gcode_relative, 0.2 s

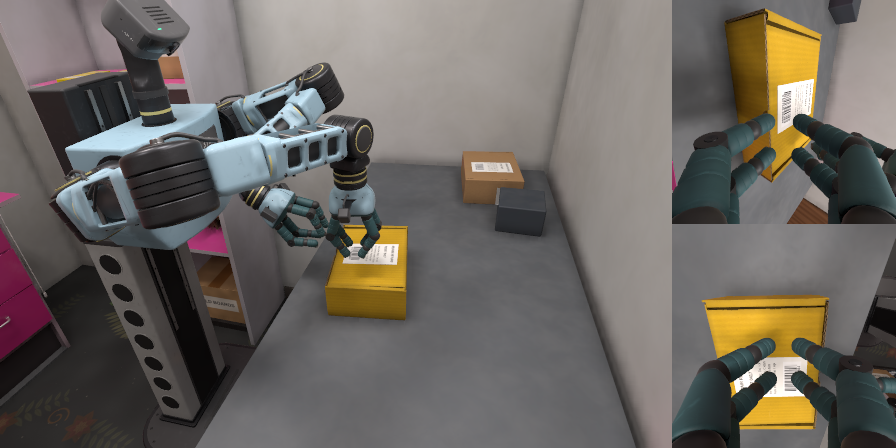R 467 -62 917, 1 1 -100, -100 -7 -1, 14, tips 19 -15 131, 19 15 131, -19 15 131, -19 -15 131. L 372 -4 905, 81 6 -58, 58 4 81, 15, tips 19 16 131, 19 -16 131, -19 -16 131, -19 15 131. Base. Camera 621 -690 1342, -25 83 -50, 97 25 -7

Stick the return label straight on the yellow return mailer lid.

T1 G91 G1 X3.4 Y-46.6 Z9.6 A-0.3 B0.2 C0.0 S14.3
T1 M100 (ring) 0.0 0.1 1.1
T2 G91 G1 X0.1 Y-0.3 Z-0.1 A0.0 B0.0 C0.0 S15.7
